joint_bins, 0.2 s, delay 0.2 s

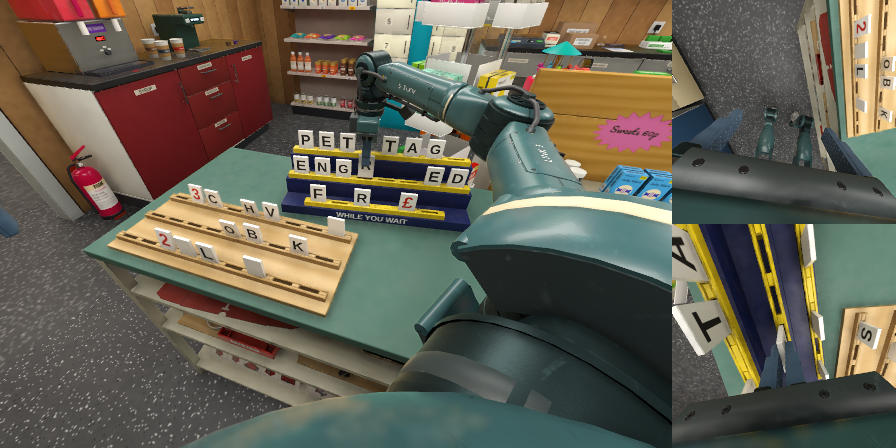R joints 92 65 -84 62 -93 97 140, 494 -539 144, 0 0 -100, -61 80 0, 6. L joints 125 28 -101 89 -60 96 -120, 448 106 307, 0 0 -100, 0 -100 0, 110. Torso joints 337. Base. Head -43 41. Camera 91 -57 472, 55 -51 -66, -68 -73 0

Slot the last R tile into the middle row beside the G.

125 128 128 128 128 124 128 0 128 128 128 128 128 128 128 255 128 128 128 128 128 128
